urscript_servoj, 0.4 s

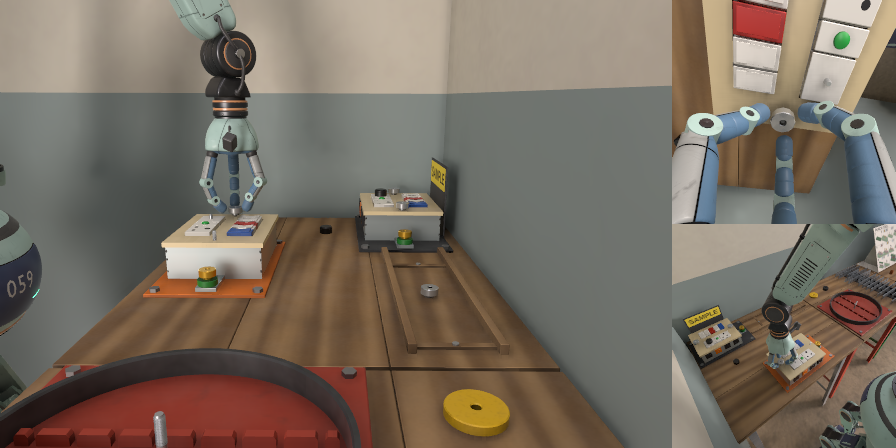R joints -27 23 121 -6 30 -123, 356 186 88, 0 0 -100, -90 43 0, 32, tips 0 -24 147, 21 12 147, -21 12 146. Torso joints 288. Base. Camera 464 -718 271, 8 97 -24, 100 -8 0
servoj([-0.4644, 0.4076, 2.1077, -0.1117, 0.5213, -2.1436])
rq_move(198)
set_thumb([0.000, -0.024, 0.147])
set_index([0.021, 0.012, 0.147])
set_middle([-0.021, 0.012, 0.146])
set_torso([0.288])
set_base([0.000, 0.000, 0.0000])

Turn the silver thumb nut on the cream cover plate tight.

servoj([-0.4600, 0.4114, 2.1074, -0.0976, 0.5178, -2.8685])
set_base([0.000, 0.000, 0.0001])
